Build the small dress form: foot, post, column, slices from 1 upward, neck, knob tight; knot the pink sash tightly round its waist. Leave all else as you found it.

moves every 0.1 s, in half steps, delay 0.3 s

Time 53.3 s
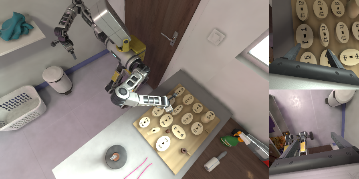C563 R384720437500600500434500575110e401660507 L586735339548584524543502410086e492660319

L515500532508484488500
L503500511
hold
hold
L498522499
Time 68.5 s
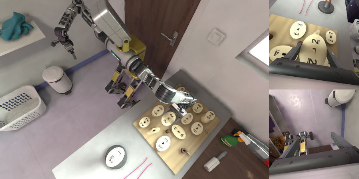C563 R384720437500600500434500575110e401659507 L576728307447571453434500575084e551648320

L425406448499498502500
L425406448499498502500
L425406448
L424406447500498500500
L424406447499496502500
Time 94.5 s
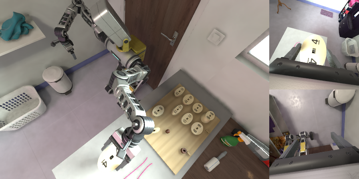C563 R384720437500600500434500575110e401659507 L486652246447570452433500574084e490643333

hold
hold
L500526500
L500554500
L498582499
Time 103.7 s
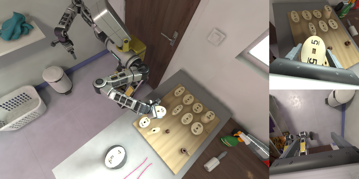C563 R384720438500600500434500575110e401659507 L557712315570571506509500400081e459684350

L454432441500560500500e502508496
L453430442500560500500e504496488
L451430441500562500500e509488478
L450430443498562499500e513484471
L448430444498562499500e517478462
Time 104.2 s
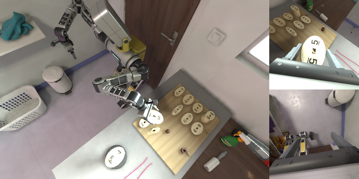C563 R384720437500600500434500575110e401659507 L544693299562571468454500411081e458691351

L448430444500562500500e525474452
L447430446500562500500e524460458
L447430446500562500500e519436476
L446428448499562502500e518414491
L447430450499562502500e519404503
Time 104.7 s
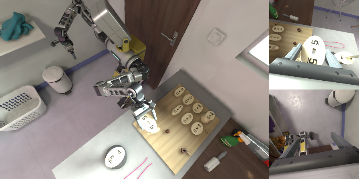C563 R384720437500600500434500575110e401659507 L530674284535571438413501451081e463684341

L446430452499562502500
L442432450500560500500
L442436450500560500500e544416498
L436446445499562502500e546420501
L429460437499560502500e551430497
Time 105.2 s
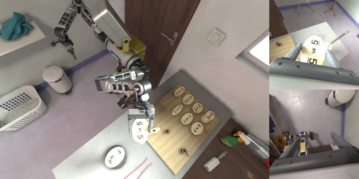C563 R384720437500600500434500575110e401659507 L516656272499571430400500501081e468665340

L418486427499556502500e550450485
L415506420499552502500
L427514431499542502500
L446514448499530502500
L469508473499516502500
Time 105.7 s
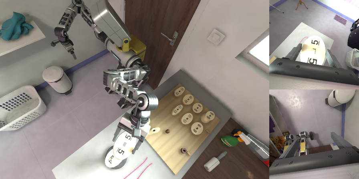C563 R384720438500600500434500575110e401659507 L497646255462571441416500554081e481646338

L489504490499506502500
hold
hold
hold
L500502500
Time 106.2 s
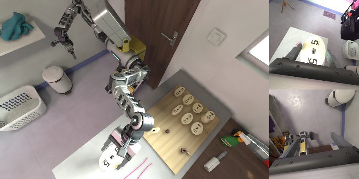C563 R384720437500600500434500575110e401659507 L487648246451570449428500570081e489645331

L498506499501502498500
L494512499501510498500
L492518498503512499500
L496524498
L498526499500502500500
L497526501
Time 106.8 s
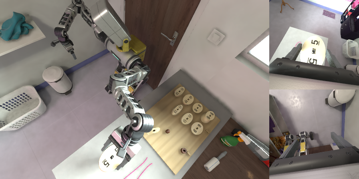C563 R384720437500600500434500575110e401659507 L487650246449571452431500573081e490646330

L500520500
hold
L500502500
hold
hold
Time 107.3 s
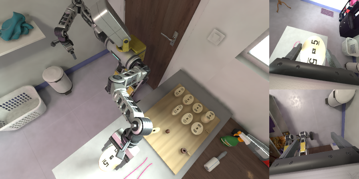C563 R384720437500600500434500575110e401659507 L486656246448571453432500574081e487648330

L500524500
L500550500
L498576499
L500590500
L500598500
L500598500
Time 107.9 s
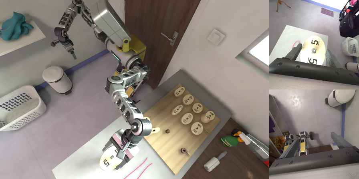C563 R384720437500600500434500575110e401659507 L486663246448571453433500574081e483653330

L500598500
L500596500
L501594498
L500588500
L502568501
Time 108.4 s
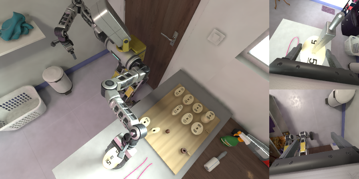C563 R384720437500600500434500575110e401659507 L486687246448571453433500574081e476663331

L502544501
L500522500
hold
hold
hold
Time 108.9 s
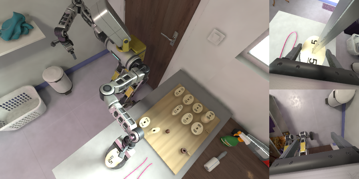C563 R384720437500600500434500575110e401659507 L486708245448571453433500574081e473674330

L500504500501500498516
hold
L498500499500500500500
L500498500
L501496503
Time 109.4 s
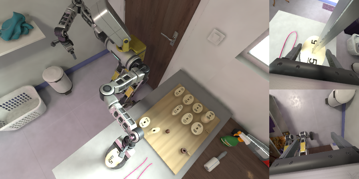C563 R384720438500600500434500575110e401659507 L486708246448571453432500574094e473674330

L514482512
L531466527
L559468551500498500500
L584480568500492500500
L603496562500474500500
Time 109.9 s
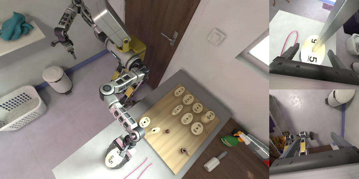C563 R384720437500600500434500575110e401659507 L488706247448571453432500574097e473673330

L614508549500456500500
L619516541503446499500
L621520535503440499500
L622522533500438500500
L622520533500438500500e514512482
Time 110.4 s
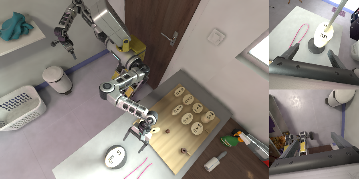C563 R384720437500600500434500575110e401659507 L517703263464571440414500551097e474670330

L623520536501438498500e517512480
L622520538501436498500e520512479
L621520540500436500500
L621520540500438500500
L621520540501438498500
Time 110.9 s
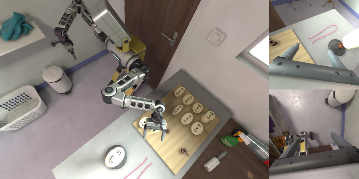C563 R384720437500600500434500575110e401659507 L550709273503571430400500496097e478673325

L620520541501438498500
L619518543501438498500
L619520545500438500500e550512467
L616520546500438500500
L616518546501438498500
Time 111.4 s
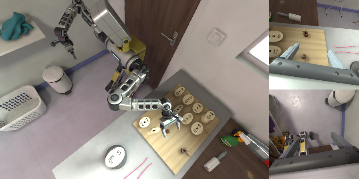C563 R384720437500600500434500575110e401659507 L580714283538571441416500446097e486678318

L616518546501438498500
L615520548498438499500
L612520549498438499500
L610518548501438498500
L610520548501438498500
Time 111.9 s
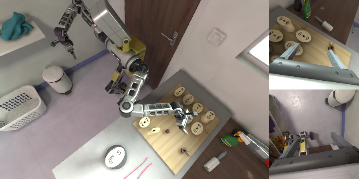C563 R384720437500600500434500575110e401659507 L615719297566571475465500406097e506682308

L610520548500438500497
L609520547500438500500
L604520547500438500500
L595518542500444500500
L587516540498448499500
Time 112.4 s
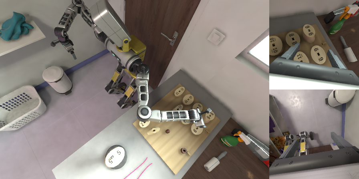C563 R384720437500600500434500575110e401659507 L642724309569571512517500401094e528688305

L577514535499454497497
L562512527501464498500
L545506518498474499500
L521502506
L505500498498498499500
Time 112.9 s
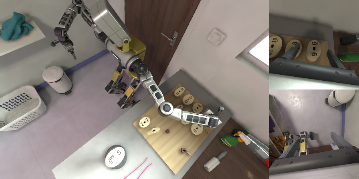C563 R384720437500600500434500575110e401659507 L665729320556570544562501421091e563693314

hold
hold
L500528500500502500500
L500552500500504500500
L500558500500504500500
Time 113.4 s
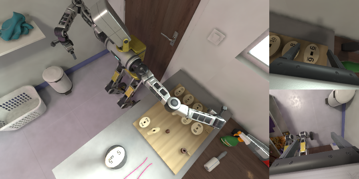C563 R384720437500600500434500575110e401659507 L670729321552571548568500427091e574690321

L500552500500504500500
L500546500
L501538498
L501522498
hold
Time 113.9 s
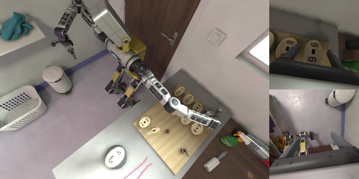C563 R384720437500600500434500575110e401659507 L670743321553571547566500425091e574691321

hold
L500500500500500500460
L500500500500500500460
L500500500500500500460
L500500500500500500460
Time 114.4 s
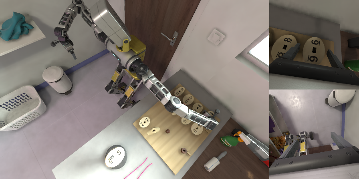C563 R384720437500600500434500575110e401659507 L670746321553571547566500425091e575691322

L500500500500500500490
L500500500500500500490
L500500500500500500490
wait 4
L500478500
L500452500
L496420500
L490404497500506500500
L470414484500518500500
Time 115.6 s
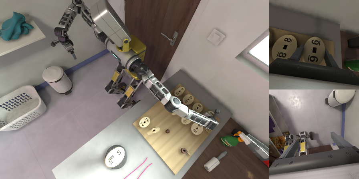C563 R384720437500600500434500575110e401659507 L670743321553571547566500425064e574691321

L449432472500530500500
L431440463500538500500
L415438459502548501500
L403436453503554499500
L398436450501558498500e378478476
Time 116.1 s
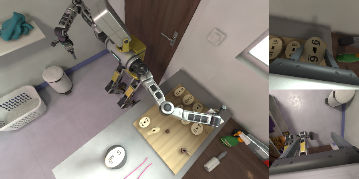C563 R384720437500600500434500575110e401659507 L662721317560571537552500415064e556692310

L397438452502558501500e389476488
L395438451502558501500
L393440450502558501500
L393440450502558501500
L391440449501558503500
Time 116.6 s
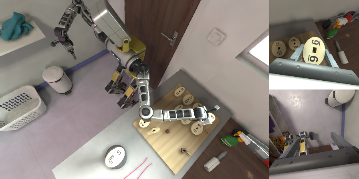C563 R384720437500600500434500575110e401659507 L637706305571570505508499400064e529687305

L390440448501558503500
L390440448502558501500
L389442450502558501500
L387442449502558501500
L386440451502560501500
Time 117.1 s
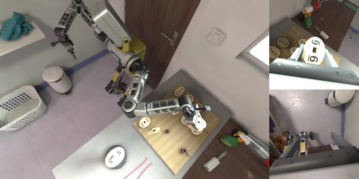C563 R384720437500600500434500575110e401659507 L605687290562570464450499413064e502674310

L384440450502560501500
L383440451504558502500
L383440451502558501500e478460534
L383440451502560501500
L384442450502562501500
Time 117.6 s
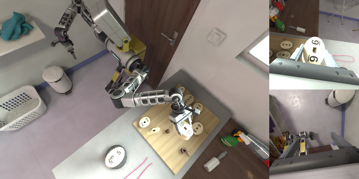C563 R384720437500600500434500575110e401659507 L574670276534570437412500452064e490661320

L388444443502562501500
L393450436500562500500
L400456428499564502500
L408460426501562503500
L418464429501558503500
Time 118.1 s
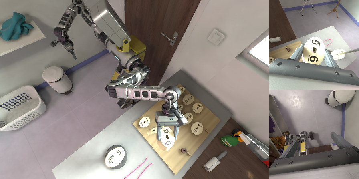C563 R384720437500600500434500575110e401659507 L543653262496571430400501507064e489650328

L424468434499554502500
L433472441499548502500
L446476452499538502500
L468488470499524502500
hold
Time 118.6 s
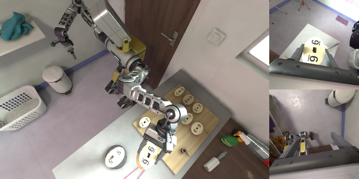C563 R384720437500600500434500575110e401659507 L521643246462571441416500554064e502642326

hold
hold
hold
hold
hold
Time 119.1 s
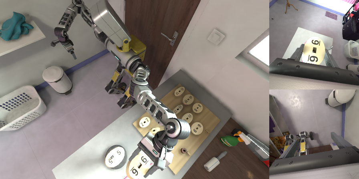C563 R384720437500600500434500575110e401659507 L513640239451570449428500569064e515641322

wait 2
L479502505
L457502509
L436502515
L430502518
L426502518
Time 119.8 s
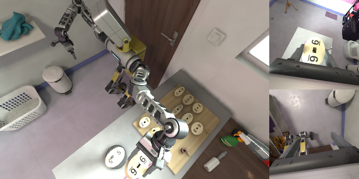C563 R384720437500600500434500575110e401659507 L509641240451570449427500569064e511641323

L427502519
L435502516
L451502513
L472502506
hold
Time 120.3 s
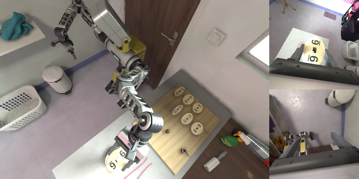C563 R384720437500600500434500575110e401659507 L490641245451571449427500569064e495643329

hold
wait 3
L499496502
hold
hold
hold
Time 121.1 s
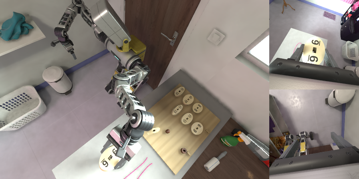C563 R384720437500600500434500575110e401659507 L487642246451571449427500569064e493643330

L500506500500508500500
L498514499500514500500
L501520498500512500500
L500526500
L499526502
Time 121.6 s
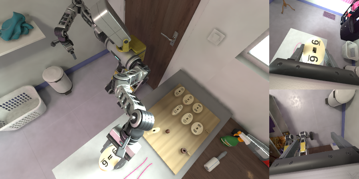C563 R384720437500600500434500575110e401659507 L486642246450571450429500571064e494643330

L499524502
L500514500
hold
hold
hold
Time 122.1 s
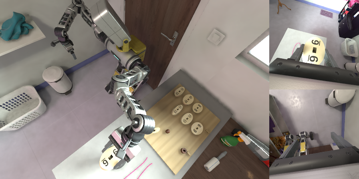C563 R384720437500600500434500575110e401659507 L486648246448571452433500574064e491646329

L502522501
L500546500
L498570499e462540499
L500584500e459550497
L503592499
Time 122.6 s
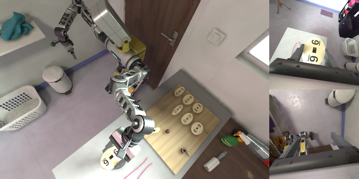C563 R384720437500600500434500575110e401659507 L486653246447570452433500574064e488649329

L500592500
L500592500
L500592500
L500588500
L500580500
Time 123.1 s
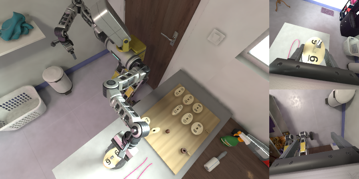C563 R384720437500600500434500575110e401659507 L486675246447570452433500574064e480659329

L502562501
L500540500
L500518500
hold
hold
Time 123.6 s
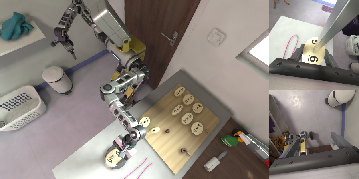C563 R384720437500600500434500575110e401659507 L487696246448571452433500574064e474672329

L500502500501500498516
hold
L500502500500500500500
hold
L506486505
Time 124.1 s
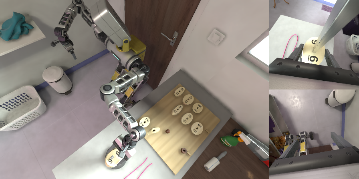C563 R384720437500600500434500575110e401659507 L486697246448571453433500574080e474672329

L513462514
L536454534
L567464561e507452513
L583494579e510428525
L580530586e513426527
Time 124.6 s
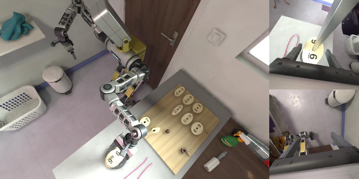C563 R384720437500600500434500575110e401659507 L490691249448571452433500574080e475669330

L572560587e517440520
L565578583e519466503
L562586581501502498503e528476490
L562588581e537484476
L564586582503502499500e549494462
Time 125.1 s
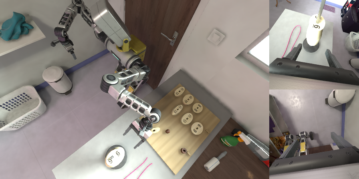C563 R384720437500600500434500575110e401659507 L509698269447570452433500574080e477654335

L562586581e564492454
L560586580e576504444
L560584580500502500500
L554574570
L542558553
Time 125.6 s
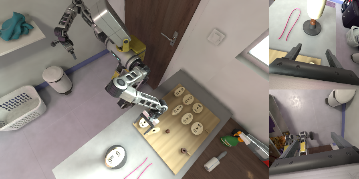C563 R384720437500600500434500575110e401659507 L528723293447570453433500575083e493651324

L527536534
L512516515
hold
hold
hold
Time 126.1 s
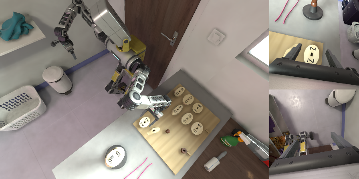C563 R384720437500600500434500575110e401659507 L537736305447570453434500575083e508658313

L500522500
L500546500
L500556500
L500556500
L500548500
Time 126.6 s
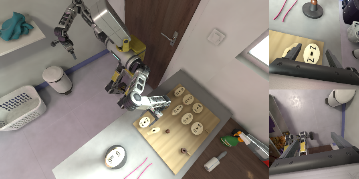C563 R384720438500600500434500575110e401659507 L537740306447570453434500575083e510660312

L500538500
L502522501
hold
hold
L500498500503502499460
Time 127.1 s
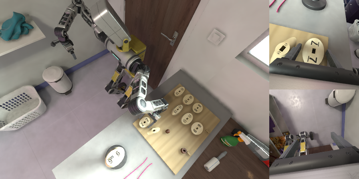C563 R384720437500600500434500575110e401659507 L537753305447570453434500575083e517667308

L500500500502502501460
L500500500500500500460
L500500500500500500490
L500500500500500500490
L500500500500500500490
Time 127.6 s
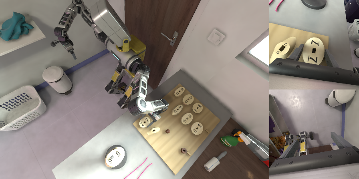C563 R384720437500600500434500575110e401659507 L537753306446571454435500576068e517667308

hold
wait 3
L500480500
L500456500
L498426499
L496406495
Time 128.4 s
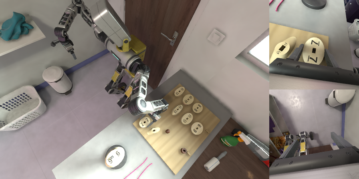C563 R384720437500600500434500575110e401659507 L537752306446571454435500576068e516667308

L484394483e447420551
L473390468499498502500e440410568
L466388458e428430575
L459392452500498500500e424456573
L457394449500496500500e442448583
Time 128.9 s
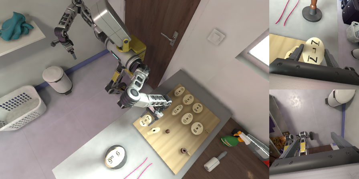C563 R384720437500600500434500575110e401659507 L534726302447571454434500575068e502650320

L458394449e460450583
L460394450e465468568
L458394449500496500500e469484552
L457394449e476488542
L458396451497496501500
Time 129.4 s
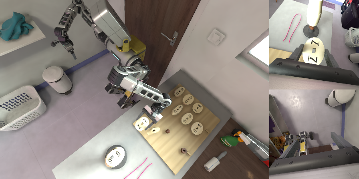C563 R384720438500600500434500575110e401659507 L523697289448571453432500574068e487638340

L458394449
L458394449499498502500
L458394449499496502500
L458396449499496502500
L453406442
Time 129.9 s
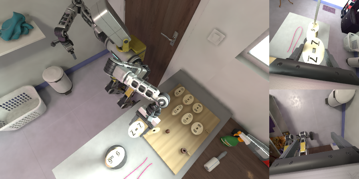C563 R384720437500600500434500575110e401659507 L513671277450571451431500572068e484636348

L445422431499496502500
L434458419
L429492414
L439512426497498501500
L456516446
